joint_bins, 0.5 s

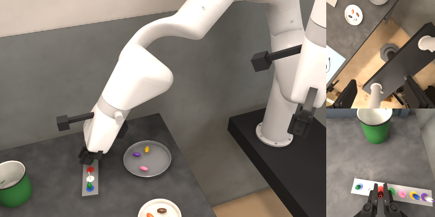R joints -30 22 36 111 -37 24 34, 695 -284 69, 50 -2 -86, -5 -100 0, 11. L joints 50 -4 4 90 0 94 6, 319 -28 300, 0 0 -100, -74 -67 0, 89. Camera 708 296 678, -27 -72 -64, -94 35 0

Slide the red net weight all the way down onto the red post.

130 130 125 129 125 126 131 0 128 128 128 128 128 128 128 255
